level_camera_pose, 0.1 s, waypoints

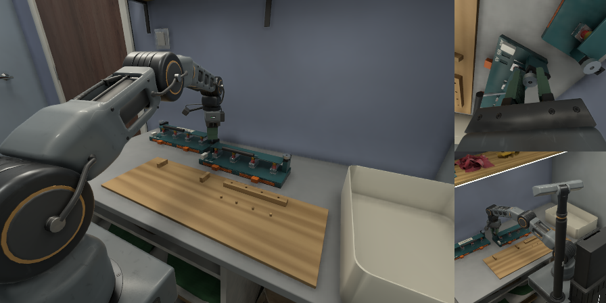R -57 278 776, 0 100 0, -17 0 99, 24. Base. Camera 377, 0 41 91, 100 -1 0
R486569444500600500483500599024 B500500500

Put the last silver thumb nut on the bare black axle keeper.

R486571444500600501484499599019
